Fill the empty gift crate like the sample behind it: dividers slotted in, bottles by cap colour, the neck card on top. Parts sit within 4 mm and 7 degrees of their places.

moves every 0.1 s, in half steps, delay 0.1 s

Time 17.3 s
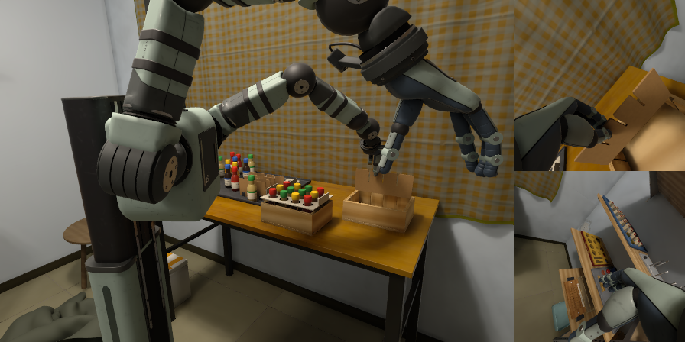C516 R550523334500600500600500492080t513490603i518589604m503590605r489590602e475459377 L602577509502600506446506416000t513466605i520455606m505455606r492464547e527496461

hold
hold
hold
L497498502
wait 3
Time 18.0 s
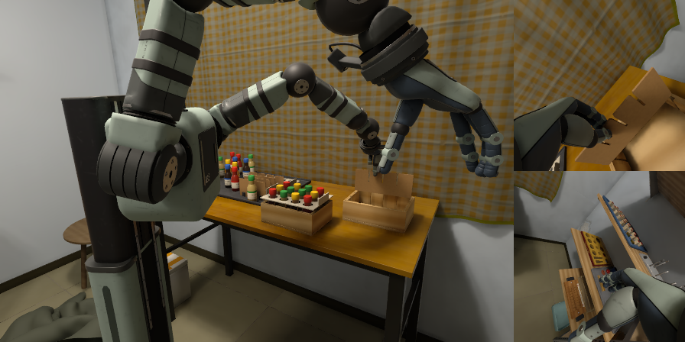C516 R550523334500600500600500492080t513490603i518589604m503590605r489590602e475459377 L601577509502600506446506416000t513466605i520455606m505455606r492463547e527495461

L500502504504506502500
L502506508507512505500
L501504506506510503500
Lt501490497m500505497
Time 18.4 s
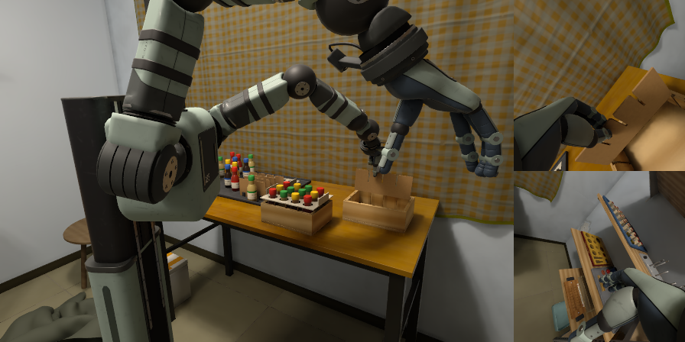C516 R550523334500600500600500492080t513490603i518589604m503590605r489590602e475459377 L602578510500600509441507420000t513466605i520455606m505455606r492463547e527497461

L496498500
hold
hold
hold
L497502499
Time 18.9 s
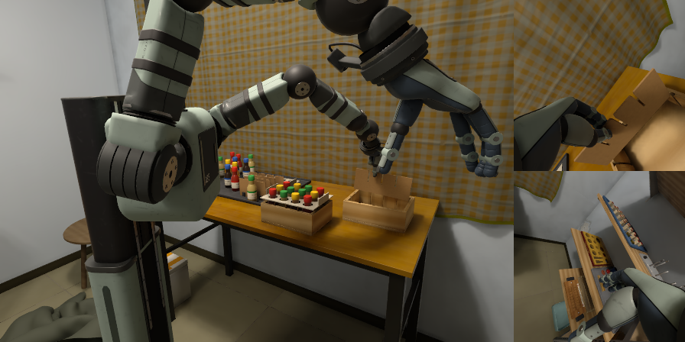C516 R550523334500600500600500492080t513490603i518589604m503590605r489590602e475459377 L602578510500600509441508420000t513466605i520455606m506455606r492463547e527497461

L497506499499500498500
L497508499
L497508499
L499506498
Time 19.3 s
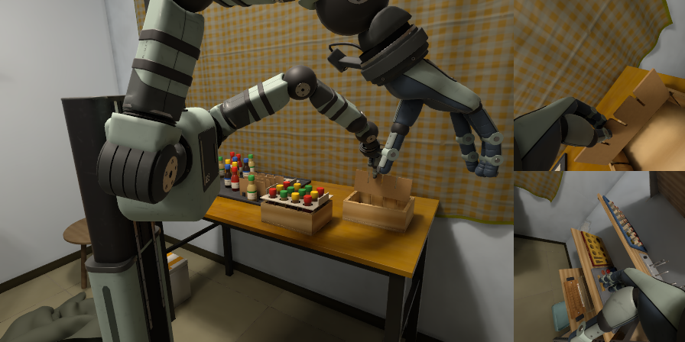C516 R550523334500600500600500492080t513490603i518589604m503590605r489590602e475459377 L602580510501600509441508420000t513466605i520455606m506455606r492463547e528497461

L501502497
L499504498499500498500
L496506500498500497500
L495510503497500495500
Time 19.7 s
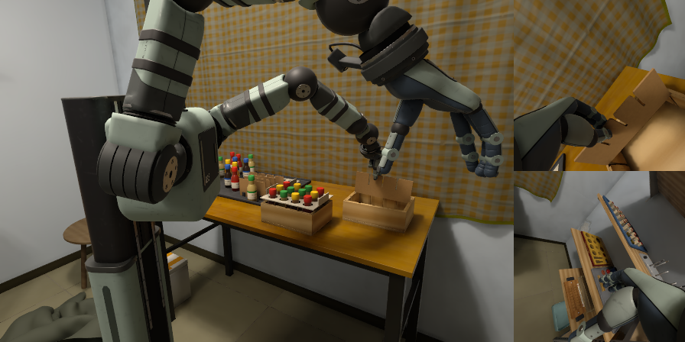C516 R550523334500600500600500492080t513490603i518589604m503590605r489590602e475459377 L602581510502600508441508420000t513466605i520455606m506455606r492463547e528498461

L495512503
L494512501497500499500
L496508500
L497502502499500498500
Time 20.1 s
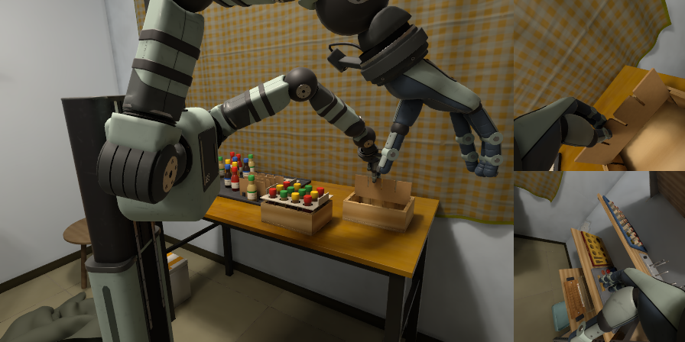C516 R550523334500600500600500492080t513490603i518589604m503590605r489590602e475459377 L602584510503600506441507420000t513466605i520455606m506455606r492463547e528499462

hold
L497498499
hold
hold
hold
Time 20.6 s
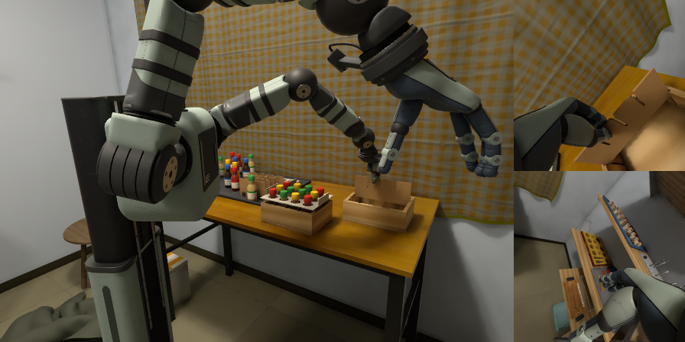C516 R550523334500600500600500492080t513490603i518589604m503590605r489590602e475459377 L601584510504600506441508420000t513466605i520455606m506455606r492463547e528498463

L498512501
L498526501
L500536500
L499538498
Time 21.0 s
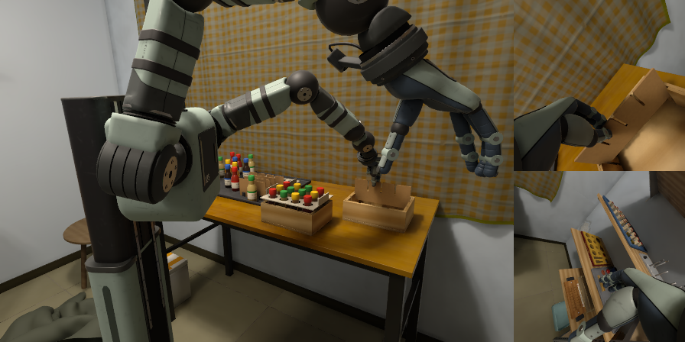C516 R550523334500600500600500492080t513490603i518589604m503590605r489590602e475459377 L602589510504600506441507420000t513466605i520455606m506455606r492463547e530502463

L497532499
L497524499
L497518499
L497514499t501492497i499503498m499504498
